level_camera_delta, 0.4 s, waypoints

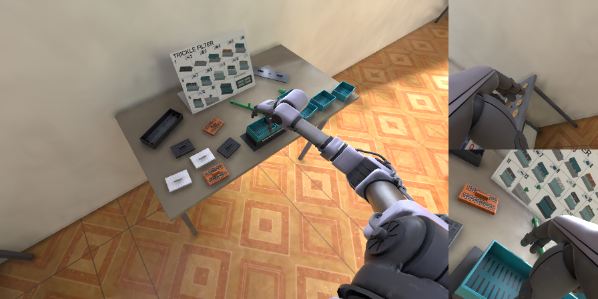R 171 691 587, 1 100 1, -58 0 82, 94, tips 15 -7 125, 26 102 125, 5 101 125, -11 40 65, -27 38 59. L -530 507 -125, -36 93 5, 83 34 -45, 96, tips 15 12 123, 26 -105 124, 5 -106 125, -16 -106 122, -40 -102 103. Base. Head -46 57. Camera 1577, 0 84 54, 100 0 0

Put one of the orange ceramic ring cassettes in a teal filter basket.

R498497498500500500496t500502500i500495500m500497500r500500500l500500500 L500500500 B500500500
